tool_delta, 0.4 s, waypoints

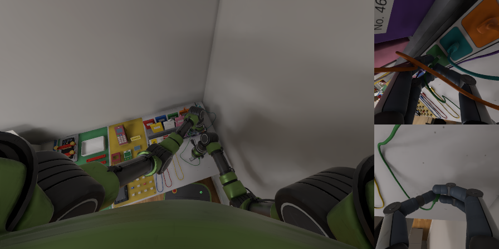R 74 910 245, 6 100 3, 83 -7 56, 0, tips 0 -10 128, 12 2 129, -12 11 131. L 22 896 417, -39 91 10, 79 39 -48, 0, tips 0 1 139, 12 -13 148, -12 10 139. Base. Head 3 62. Camera 953, 0 88 47, 100 0 0

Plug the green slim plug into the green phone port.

R500500500500500499501t500502499i500500500m500497498 L500503505500500500500t500478485i500534481m500514490 B501500500 E500500
